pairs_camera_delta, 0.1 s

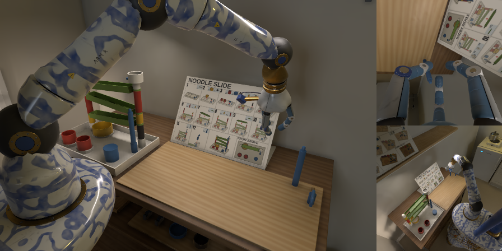R 263 4 766, 19 71 67, 63 -62 47, 31, tips 0 -23 147, 20 12 147, -20 11 146. Base. Camera 554, 0 -90 -44

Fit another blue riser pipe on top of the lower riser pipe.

position x=+51 y=+11 z=-13 rotation rx=-0.9 ry=+4.9 rz=+1.4 grip=+1 index index_x=+0 index_y=+0 index_z=+0 middle middle_x=+1 middle_y=-1 middle_z=+0 | base forward=+0 left=+0 turn_left=+0.0
